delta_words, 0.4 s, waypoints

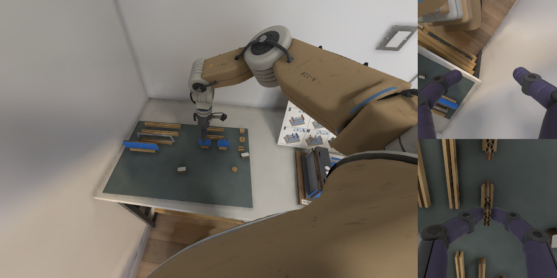R -18 567 461, 0 100 0, -9 0 -100, 5, tips 0 -11 147, 0 10 147. L -339 146 -92, -1 100 0, -87 -1 -49, 60, tips 0 39 146, 0 -38 146. Base. Head -31 52. Camera 649, 0 78 62, 100 0 0

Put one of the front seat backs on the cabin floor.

R up 18 close 5t500507496i500489495 L right 0 tipaway 0 open 1t500500500i500500500 B500500500
